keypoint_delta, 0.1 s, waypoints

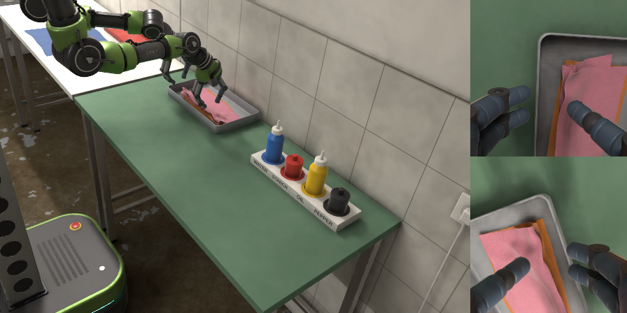R -29 739 1310, 9 99 7, -91 11 -39, 34, tips 0 -26 145, 12 25 146, -12 25 147. L -159 739 1474, 9 99 7, 81 -11 58, 34, tips 0 26 145, 12 -25 147, -12 -25 147. Base. Camera 845, 5 59 80, 100 -8 0

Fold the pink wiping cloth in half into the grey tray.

R470460470504499502496501498t500499500i500500500m500501500 L460460480504500503496500497t500500500i500499500m500500500 B500500500
